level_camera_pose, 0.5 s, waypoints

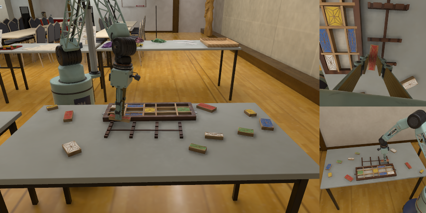R -207 514 1065, -13 99 -1, -11 -2 -99, 31. Base. Camera 585, 0 41 91, 100 0 0
R448628516487599499489498401031 B500500500

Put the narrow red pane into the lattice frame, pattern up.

R495627534494600494499493400021
